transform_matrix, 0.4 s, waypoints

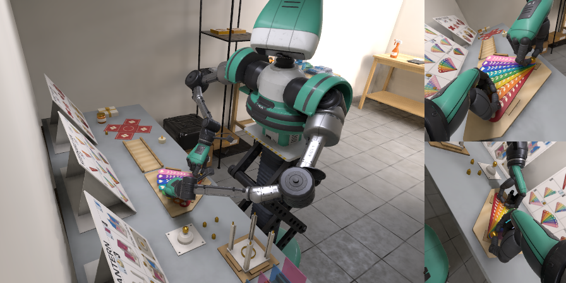R 304 -103 24, 0 0 -100, 87 50 0, 3, tips 17 34 105, 18 59 107, 7 45 63, -10 43 56, -22 42 51. L 421 -34 11, -27 -22 -94, -19 97 -17, 0, tips 17 -38 106, 19 -56 108, 6 -43 74, -10 -40 66, -21 -39 60. Base. Camera 800 743 747, -47 -73 -49, -86 51 6
right matrix: -0.497 0.868 -0.004 0.304 0.868 0.497 0.002 -0.103 0.004 -0.003 -1.000 0.024; gripper: 0.003; thumb: 0.017 0.034 0.105; index: 0.018 0.059 0.107; middle: 0.007 0.045 0.063; ring: -0.010 0.043 0.056; little: -0.022 0.042 0.051
left matrix: -0.943 -0.191 -0.272 0.421 -0.132 0.967 -0.219 -0.034 0.305 -0.171 -0.937 0.011; gripper: 0.000; thumb: 0.017 -0.038 0.106; index: 0.019 -0.056 0.108; middle: 0.006 -0.043 0.074; ring: -0.010 -0.040 0.066; little: -0.021 -0.039 0.060
base: 0.000 0.000 0.000

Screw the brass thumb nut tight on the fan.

right matrix: -0.491 0.871 0.000 0.304 0.871 0.491 0.000 -0.101 0.000 0.000 -1.000 0.023; gripper: 0.000; thumb: 0.018 0.041 0.102; index: 0.019 0.051 0.103; ring: -0.010 0.042 0.057; little: -0.021 0.042 0.051
left matrix: -0.944 -0.191 -0.269 0.421 -0.133 0.966 -0.220 -0.033 0.302 -0.172 -0.938 0.008; gripper: 0.001; thumb: 0.017 -0.035 0.108; index: 0.018 -0.056 0.108; middle: 0.007 -0.044 0.073; little: -0.021 -0.039 0.059
base: 0.000 0.000 -0.001
